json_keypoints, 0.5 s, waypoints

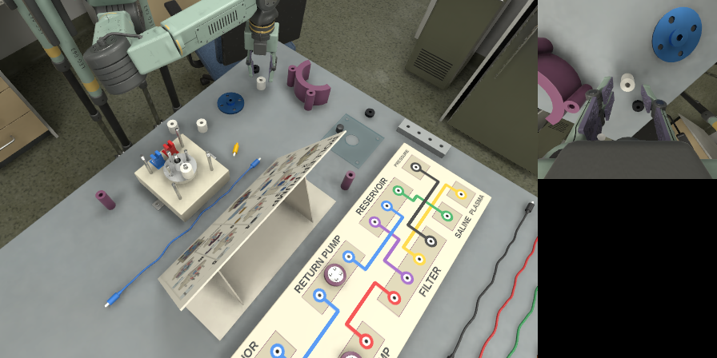R 611 167 65, 0 0 -100, -81 -58 0, 45. Base. Camera 1098 -389 783, -29 37 -88, 75 66 3
{"arm": {"points": [611.6, 167.2, 184.8, 637.6, 186.2, 64.7, 584.9, 148.5, 64.8]}, "base": [0.0, 0.0, 0.000]}

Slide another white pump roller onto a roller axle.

{"arm": {"points": [610.8, 167.9, 151.2, 636.8, 186.9, 31.2, 584.1, 149.1, 31.3]}, "base": [0.2, 0.1, 0.000]}
